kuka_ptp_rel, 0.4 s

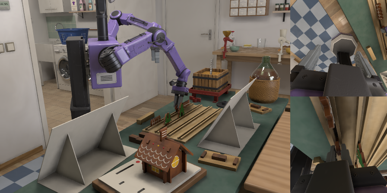R joints 118 -16 16 80 2 -68 13, 488 -118 60, -26 -23 -94, 65 -76 0, 17. L joints 154 46 41 122 -28 -87 77, 424 164 310, 0 -1 -100, -1 -100 1, 94. Torso joints 703. Camera -14 -1664 625, 18 94 -29, 98 -20 -4

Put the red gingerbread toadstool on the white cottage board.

R: PTP_REL {A1 0.39, A2 -0.15, A3 0.01, A4 0.52, A5 -0.22, A6 0.68, A7 0.02}
R: GRIP(8.6)
